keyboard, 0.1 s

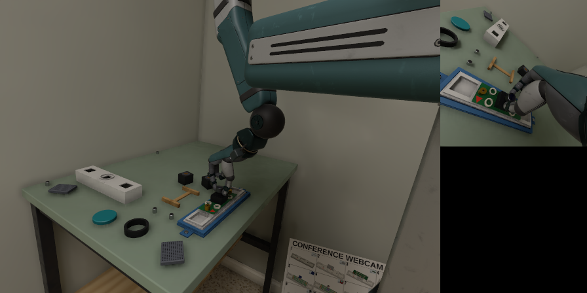R 20 272 561, 1 100 3, -71 -2 71, 9, tips 14 29 124, 15 62 124, 6 44 71. Base. Camera 1133, 2 26 96, 100 -8 0

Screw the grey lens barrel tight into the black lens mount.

> d1 k3 e10 j7 x9 middle 0 0 -2
